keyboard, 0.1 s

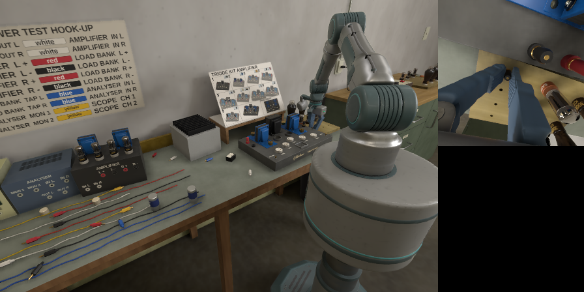R 510 575 1182, 0 100 1, -53 -1 85, 12. Base. Camera 589, -3 49 87, 100 7 0

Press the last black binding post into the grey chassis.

> r3 x12
